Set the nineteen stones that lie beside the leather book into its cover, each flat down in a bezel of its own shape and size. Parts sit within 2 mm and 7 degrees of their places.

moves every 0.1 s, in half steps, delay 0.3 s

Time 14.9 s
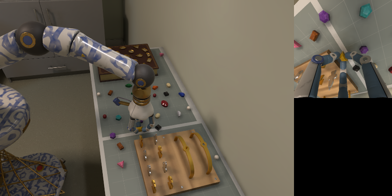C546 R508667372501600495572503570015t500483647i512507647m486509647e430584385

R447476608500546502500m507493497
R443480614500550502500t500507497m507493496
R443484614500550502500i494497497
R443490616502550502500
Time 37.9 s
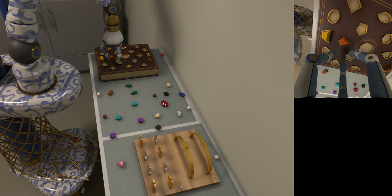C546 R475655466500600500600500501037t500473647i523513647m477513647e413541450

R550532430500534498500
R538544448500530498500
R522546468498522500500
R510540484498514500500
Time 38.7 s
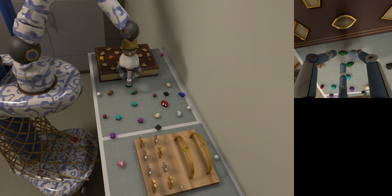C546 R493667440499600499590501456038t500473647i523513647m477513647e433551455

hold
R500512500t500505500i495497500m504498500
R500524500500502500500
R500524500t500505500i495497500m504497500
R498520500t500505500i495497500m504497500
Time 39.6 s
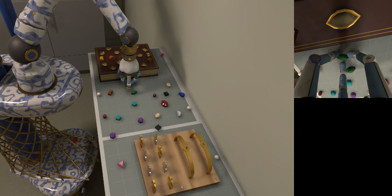C546 R493673440500600500590500455026t500479647i518510647m481511647e437553456

Rt500505500i495497500m505497500
Rt500502499i496498498m504498498
Rt500505497i492496495m508495495
hold
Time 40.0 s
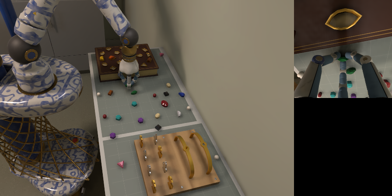C546 R493673440500600500590500455016t500485647i513507647m485509647e437554456

R500496500
R500482500i494499497m508496496
R500466502500498500500
R498444510500494500500i495501498e464478496
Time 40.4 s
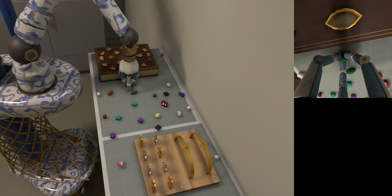C546 R493673440500600500590500455013t500486646i512506647m486508647e437554456

R498428520500490500500e456474496
R498436538500488500500
R498454554500486500500
R496476572500486500500
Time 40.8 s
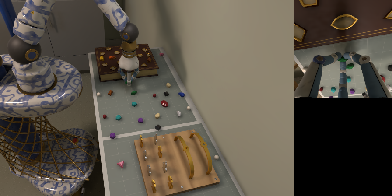C546 R493666441500600500590500457012t500487646i511505646m485508647e433550455

R495492580500486502500
R496504564500490502500t500503499i494501499m508495496
R498508540500496500500
R498506520
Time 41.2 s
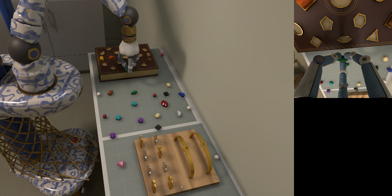C546 R493656452501600500594499466012t500487646i511505646m485508647e425547456

R498506506
hold
hold
hold
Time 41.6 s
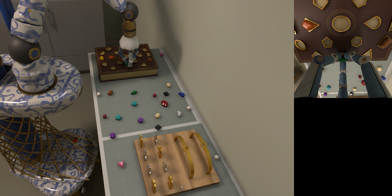C546 R492657462500600499596500470012t500487646i511506646m485508647e425549459

R500500500
R500504500
R502506500500498500500
R502508500
R500508500
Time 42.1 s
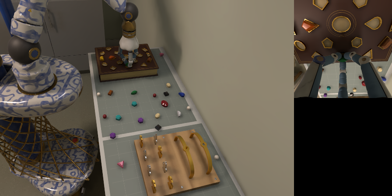C546 R492658462500600500596500470012t500487646i510506646m485508647e425549459

R500508500
R500506500
R500506500t499502499i495502498m509495495
hold
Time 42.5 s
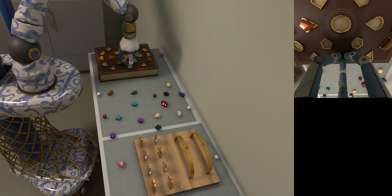C546 R492659462500600500596500471012t500487646i510506646m485508647e426549460

hold
hold
R500502500i496502499m510495495
R500498500
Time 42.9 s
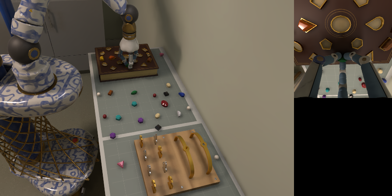C546 R493660462500600500596499471012t500487646i510505645m485508647e426550460

hold
R500500500500502500500
R498504500
R498508500
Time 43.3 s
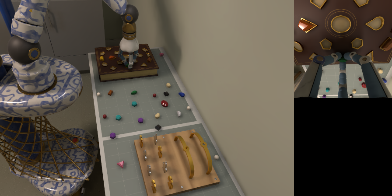C546 R493660462500600500596500471012t500487646i510506645m485508647e426550460

hold
hold
R500504498i497500500m507496497
R500502500t500501500i499500500m503499499
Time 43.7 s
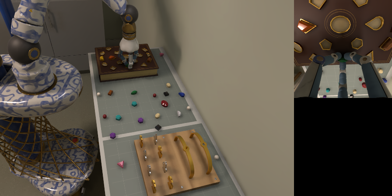C546 R493660462501600500595499470012t500487646i510506645m485508647e426550460

R500502500500500500500t500499500i500501500m499500500
R500500500t500498500i501501500m499501500
R500498500t500498500i502502500m499501500
R500492498t500497500i503502500m499501499
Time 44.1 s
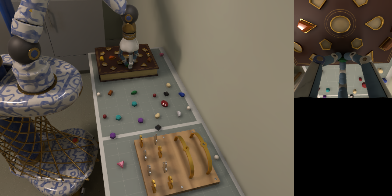C546 R493660462501600500595499470013t500486646i510506645m484508647e426550460

R500480494t500494500i506504500m496503499
R504472484500498500500t500490500i510506501m493505500
R512480452500492500500t500491500i509505501m494504500e504494482
R519492420500484500500i507504501m497502500
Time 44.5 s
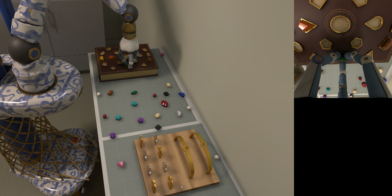C546 R493659462501600500595499470018t500483646i512507645m482509647e426549460

R525506398500480502500i504502501
R527516390498478502500
R523528404498480500500
R517536424498484500500
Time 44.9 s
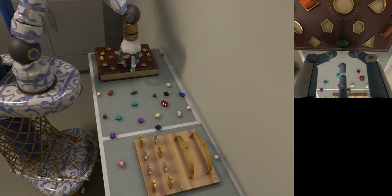C546 R496655450501600500598499478036t500474646i522513646m477513646e426548455

R512540450498488500500
R506542472500490500500
R502532488
R500518496
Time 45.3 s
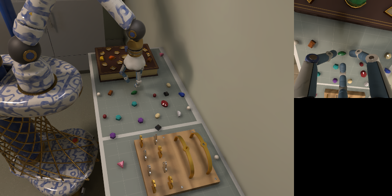C546 R500662431499600500600501492037t500473646i523513646m477513646e436550449

R500508500
R500502500
hold
hold
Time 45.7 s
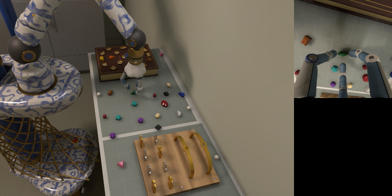C546 R500668428499600500600501495037t500473646i523513646m477513646e441552448

hold
R498512500t500502500i498499500m502499500
R498522500t500504500i496498500m504498500
R500524498
R500520498t500504500i496498500m504498500
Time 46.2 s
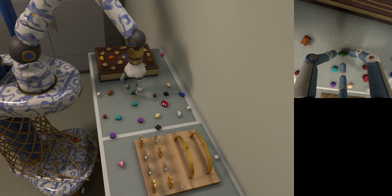C546 R500668428500600500600500495037t500473646i523513646m477513646e442552448

Rt500504500i496498500m504498500
R500504500t500504500i496498500m504498500
Rt500504500i496498500m504498500e498502510
R500500500t500504500i496498500m504498500
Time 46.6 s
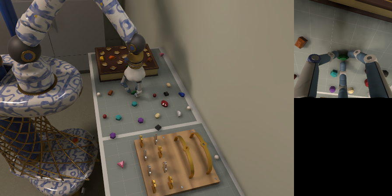C546 R500673428499600500600501495028t500478646i519511646m481511646e444554448

Rt500504500i496498500m504498500
Rt500504500i496497500m504498500
Rt500501500i500499500m500499500
Rt500503498i496497497m504497497
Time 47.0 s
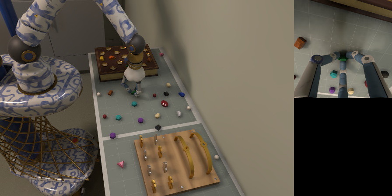C546 R500673428499600500600501495018t500483646i515509647m485509647e444555449

R500496500t500505498i493496496m507496496
R500482500i493497496
R498464504i495499498
R494452514500502500500t500502499i497501500m505496498
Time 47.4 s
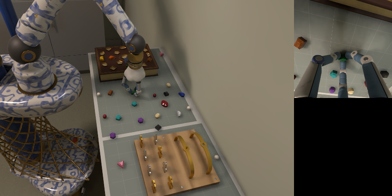C546 R500673428499600500600501495015t500485646i513507646m486508646e444555449

R492446528500504500500i497502500
R488448544500506500500i496501499m506495497
R484456562500506500500t500503498i495500498m507495496
R481466580500508502500t500504498i495500498m508494496
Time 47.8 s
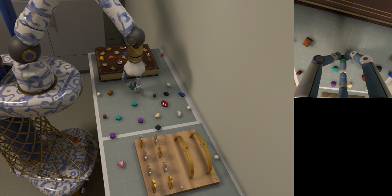C546 R500665430500600500600500494014t500486646i513506646m486508647e440552449

R477474592500508502500t500503498m507495496
R473482602500510500500t500502499i496501499m506496497
R469488612500510500500i497501499m505496497e462502538
R469494618500510500500m506496497e466508546
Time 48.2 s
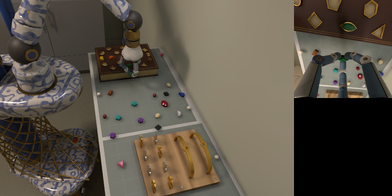C546 R496656445500600500599500488013t500486646i512507646m486508647e430548451

R469500620500510500500t500503499i496501499m508495496e470512544
R469502618502510502500i495500499m509494496e474516544
R469502618502510502500t500504499
R471504612502508500500i495500498m508495496
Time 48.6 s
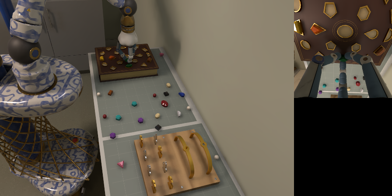C546 R490654469501600499598499481014t500485646i512507646m486508647e422548459

R473508600502508500500
R480510572502506500500
R488512544
R496512520t500502499i497501499m507495496
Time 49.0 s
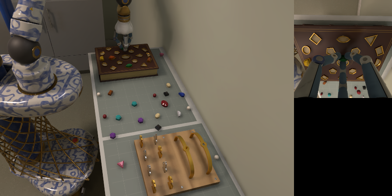C546 R484655494500600499597500474013t500486646i512507646m486508647e417552469

R500508506i498501500m506496497
hold
hold
R500500498i497501499m507495496
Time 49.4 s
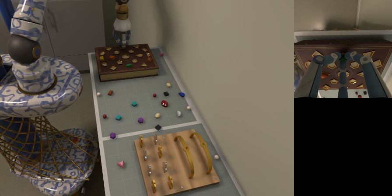C546 R482658502500600499596500472014t500486646i512507646m486508647e416555474

hold
hold
R500500500500496500500
R498500500500490500500m506496497
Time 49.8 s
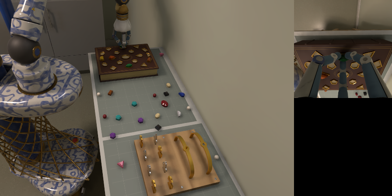C546 R482658502500600500596500472014t500486646i512507646m486508647e416555474

R498502500500490500500
R498504500500492500500
R500506500
R500508500
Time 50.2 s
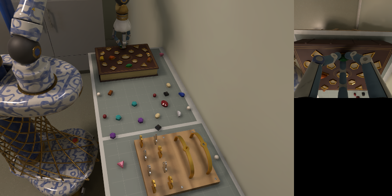C546 R481658502500600500597500477014t500486646i512507646m486508647e416555474

R500508498
R500506498
Rm507495496
Ri496501499m508494496
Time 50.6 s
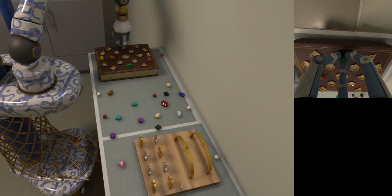C546 R481660502500600500598500479014t500486646i512507646m486508647e417555474

Rt500503499
R498504498t500504498i495501499
hold
hold
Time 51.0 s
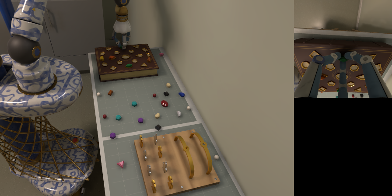C546 R481660502500600500598500479014t500485646i512507646m486508647e417555474

Rt500501499i498500499m504497498
R500502498t500499500i500499500m500499500
Rt500499500i501500500m499500500
R500500500500500500500t500498500i502501500m499501500
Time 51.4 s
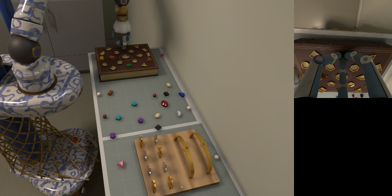C546 R481660502500600500598500479013t500486646i512507646m486508647e417555474

R498498500t500498500i502502500m498501499
R498492498t500497500i503503500m498501499
R500482494t500492501i508505501m493504500
R504472484t500489500i511506501m491506500
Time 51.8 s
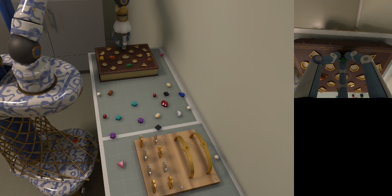C546 R481660502501600500598500479017t500484646i513507645m484509647e417555474

R512472456500498500500i509505501
R517478424500496500500t500495500m496503500e502478466
R523486398500494500500
R525492386498494500500i501501500
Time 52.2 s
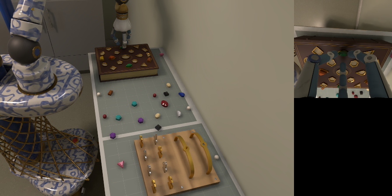C546 R482656500501600500598500479035t500474646i522512646m477513646e416554472

R527496382498494500500t500499500
R527498382498494500500
R527500380498494500500
R527504380498494500500e528496470
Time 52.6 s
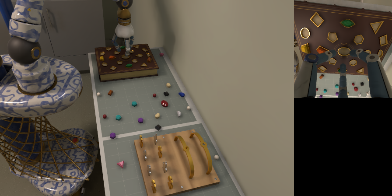C546 R487653477501600500599499483042t500471647i525514647m475515646e418548462

R529506380498496500500
R527508382498496500500
R527510382498494500500
R525516386498494500500
